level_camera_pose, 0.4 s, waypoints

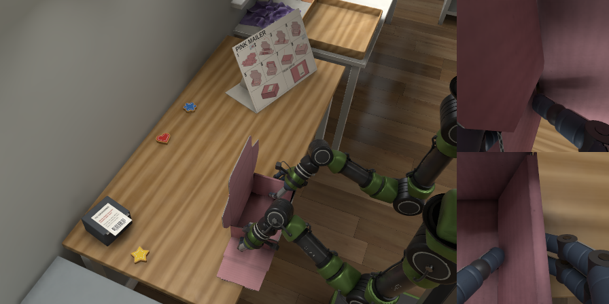R 171 1337 1030, -49 81 33, 35 -17 92, 30, tips 0 -36 145, 12 12 146, -12 10 146. L 54 1353 826, -28 84 47, -51 28 -81, 0, tips 0 7 144, 12 -8 147, -12 -6 145. Base. Camera 2156, 0 75 67, 100 0 0
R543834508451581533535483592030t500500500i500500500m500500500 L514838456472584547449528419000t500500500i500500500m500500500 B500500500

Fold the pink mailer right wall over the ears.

R543835509446582519534501594000t500526493i500474489m500474488 L514840457473585546449528419000t500483492i500520490m500513494
